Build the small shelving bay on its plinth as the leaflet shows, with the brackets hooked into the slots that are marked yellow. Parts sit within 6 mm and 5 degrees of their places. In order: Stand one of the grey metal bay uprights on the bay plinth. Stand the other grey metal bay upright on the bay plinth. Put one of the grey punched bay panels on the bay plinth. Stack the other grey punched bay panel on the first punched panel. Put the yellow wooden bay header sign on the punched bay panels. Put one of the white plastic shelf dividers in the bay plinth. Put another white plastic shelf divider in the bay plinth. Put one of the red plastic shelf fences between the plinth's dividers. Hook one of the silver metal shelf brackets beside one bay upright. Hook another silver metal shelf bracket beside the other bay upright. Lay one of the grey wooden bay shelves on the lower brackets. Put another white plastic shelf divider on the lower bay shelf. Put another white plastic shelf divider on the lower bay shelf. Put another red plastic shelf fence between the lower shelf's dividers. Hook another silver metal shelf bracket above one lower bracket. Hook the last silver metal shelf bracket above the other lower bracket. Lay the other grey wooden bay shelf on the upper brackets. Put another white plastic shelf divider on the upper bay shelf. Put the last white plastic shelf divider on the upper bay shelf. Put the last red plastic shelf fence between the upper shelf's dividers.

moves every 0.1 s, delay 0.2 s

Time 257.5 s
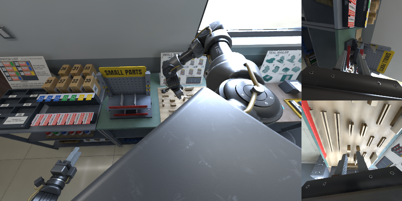C556 R560666372541591508469505595026e571558369 L403653274503541591513410541030e398618148 E459556

R551518524504515495500e522515490
R543522520504514496500
R533524514504512496500e504520495
R517517508503507498500e500515497
R506507503
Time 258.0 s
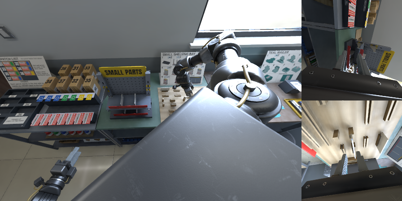C556 R582675382549587502494501600026e580565365 L403653274503541591513410541030e398618148 E459556

hold
hold
hold
hold
hold
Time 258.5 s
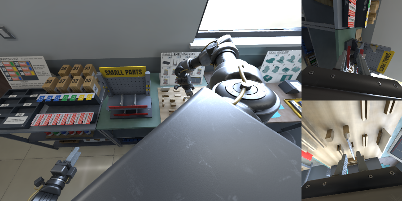C556 R584677383550587502496500600026e580568365 L403653274503541591513410541030e399618148 E459556

R506511500
R512522500
R515526500
R512521501
R508512501
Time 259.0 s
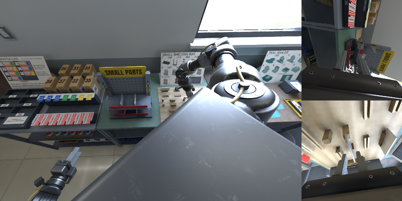C556 R588684383550587502496500600026e579572364 L403653274503541591513410541030e399618148 E459556

hold
hold
R499499499500500500474
hold
hold
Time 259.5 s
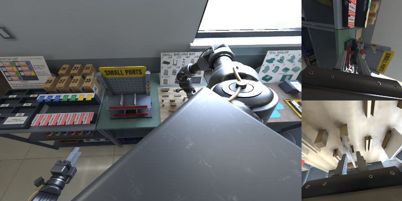C556 R590687383550587502496500600024e579573364 L403653274503541591513410541030e399618148 E459556

hold
R500500500
hold
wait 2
R500487500
R500474500
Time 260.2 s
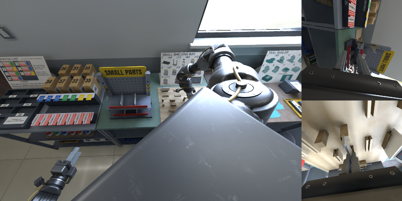C556 R590687383550587502496500600003e579573364 L403653274503541591513410541030e399618148 E459556

R500463500500498500500
R497460499499495499500
R486459497498489498500
R473462495496484497500e496482505
R462468491496481497500
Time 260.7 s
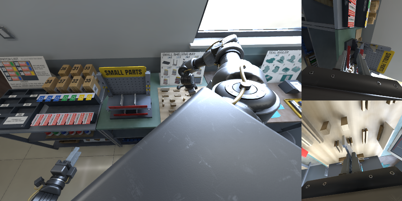C556 R589672383550587504491501600003e587564362 L403653274503541591513410541030e398618148 E459556

R456475487496480497500
R455481484496480498500e469492513
R454484482496479498500e461488516
R454485481496479499500e455484516
R454487480497479500500e450484514
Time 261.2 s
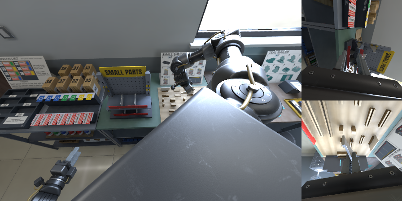C556 R567658376549585516457508590003e575558368 L403653274503541591513410541030e399618148 E459556

R453487480497479501500e450485511
R454487479498480501500e445486508
R454487479498480501500e443486506
R454488480498480501500e438484502
R453487480499479502500e440486498
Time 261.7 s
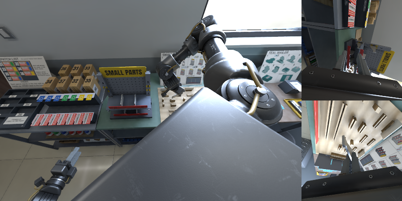C556 R547653368541587528431510571003e550550373 L403653274503541591513410541030e399618148 E459556

R453486480500479503500e437484493
R454486481500480503500e439483489
R454485482500480502500e440483485
R453484483501480503500e440479480
R454485485501480503500e447481478
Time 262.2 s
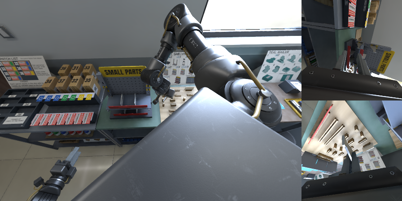C556 R524645358526588540410508543003e520542369 L403653274503541591513410541030e399617148 E459556

R454484489502480503500e458481480
R455484494503480503500
R462487504503480504500
R471492512503483503500
R484497512502489502500
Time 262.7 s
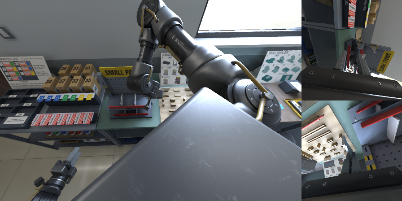C556 R500637353505587549400502506003e501534361 L403653274503541591513410541030e399618148 E459556

hold
hold
hold
R499499499
hold
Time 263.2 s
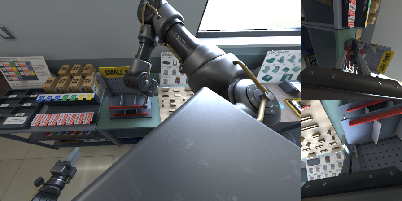C556 R495637356498586551400500497003e503534362 L403653274503542591513410541030e398618147 E459556

hold
R500500502499500501500
R499499503
R499499504499500500500
R500499505
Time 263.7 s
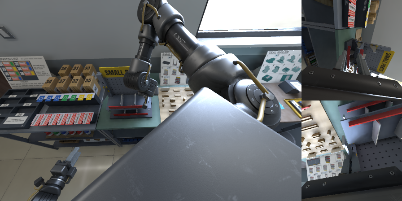C556 R495637356498587550400500497003e506533363 L403653274503541591513410541030e399618148 E459556

R500500506
R500500507
hold
hold
hold
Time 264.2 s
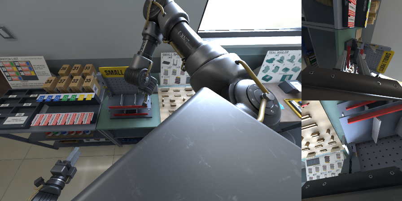C556 R495636359498587550400500497003e510533365 L403653274503541591513410541030e399618148 E459556

hold
hold
R500502500
R500504500
R500505501501500500500
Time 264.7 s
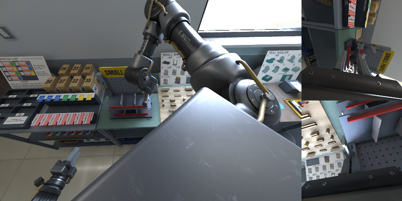C556 R495637359498587550400500497003e510533365 L403653274503541591513410541030e399618148 E459556

R500504501
R500505501501500500500
R500505501
hold
hold
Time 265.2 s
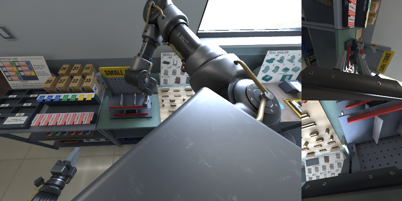C556 R495639360498586551400500497003e508536365 L403653274503541591513410541030e399618148 E459556

hold
hold
hold
hold
hold
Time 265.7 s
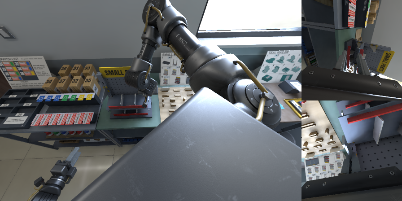C556 R495639360498586551400500497003e508536365 L403653274503541591513410541030e399618148 E459556

R500501500500500500523
hold
hold
hold
hold
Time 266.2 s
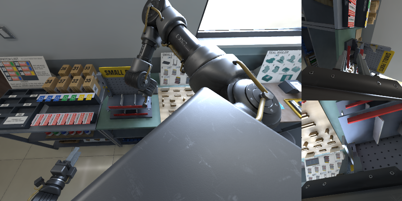C556 R495639360499586551400500497024e507536364 L403653274503541591513410541030e399618148 E459556

hold
R500488493
R503477488499500500504
R513471492496501499500
R526474502493501498500
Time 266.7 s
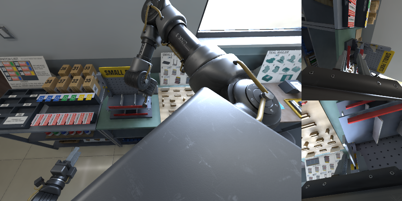C556 R495635357498586551400500497026e506532363 L403653274503542591513410541030e399618147 E459556

R540484514491502498500
R549496522491501499500e598495518
R554505524492501499500
R553508520492501499500e603518502
R552509516493501499500e602528493
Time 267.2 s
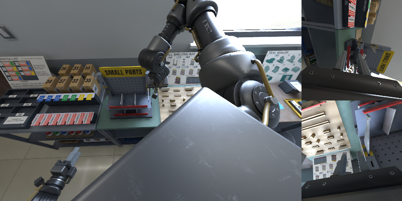C556 R514629363501592539400502499030e543526370 L403653274503542591513410541030e398618147 E459556

R554509513493501499500e597531483
R556510511494501499500e590535474
R557512509495501499500e584535466
R557513507495501499500e576538460
R556512505496500499500e568535455
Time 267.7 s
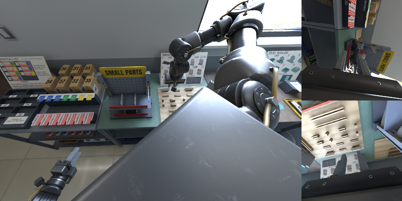C556 R543635371504596528400504500030e591541361 L403653274503541591513410541030e398618148 E459556

R555512502496500499500e558530452
R556511501497500500500e551522451
R556511500e544513450
R559511499498500499500e538506452
R557511498499500500500e531504453
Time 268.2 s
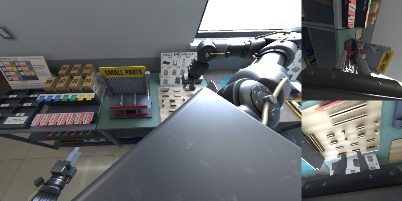C556 R568640372504597522400504500030e619554337 L403653274503541591513410541030e399618148 E459556

R556510497499500500500e528505453
R556510495e525505453
R556510494500499501500e521505454
R557510493e518505455
R557510494501499501500e514505459
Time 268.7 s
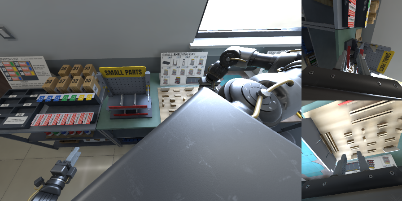C556 R599646369503598520400503499030e632556314 L403653274503541591513410541030e399618148 E459556

R556511494502499501500e511503463
R555512495502499501500e508504469
R554513495503499501500e506504473
R552516497503499501500e503508481
R542521499503499500500e501513487
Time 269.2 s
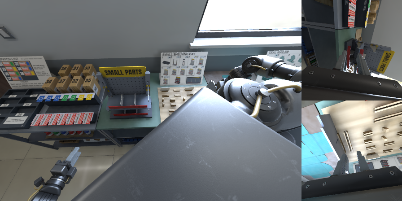C556 R624651367501597523400501498030e637558298 L403653274503541591513410541030e398618148 E459556

R529524502503499501500e499517494
R515518502e499514498
R505508501e499507499
hold
R499499499500500499500
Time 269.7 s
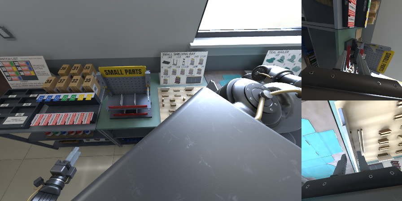C556 R637659367499597526400500497030e637564294 L403653274503542591513410541030e398618147 E459556

hold
hold
hold
R500511503
R500522506
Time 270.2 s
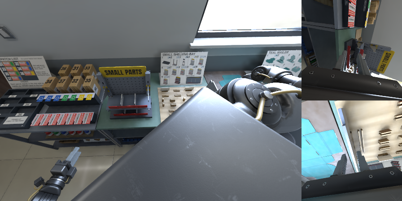C556 R637659367500597526400501497030e637564294 L403653274503541591513410541030e398618148 E459556

R500530508
R501530509e493519514
R500526507
R500520505
R500511502
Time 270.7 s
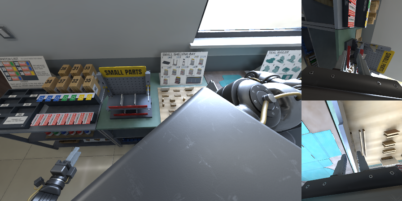C556 R637672370500597526400500497030e635571300 L403653274503542591513410541030e398618147 E459556

hold
hold
R500500500500500500470
R500500500
hold
hold
